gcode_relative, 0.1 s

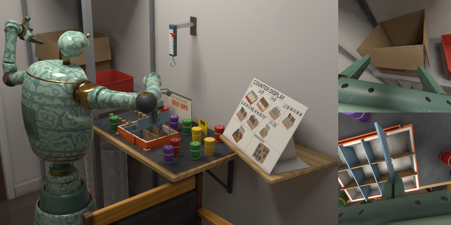R 382 -311 125, 3 -1 -100, 1 -100 1, 2. L 184 631 423, 82 41 -41, 16 -83 -53, 110. Base. Camera -895 -2140 1033, 56 75 -36, 80 -60 -1

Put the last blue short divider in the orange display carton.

T1 G91 G1 X0.3 Y0.4 Z-7.6 A0.0 B0.0 C0.0 S0.0
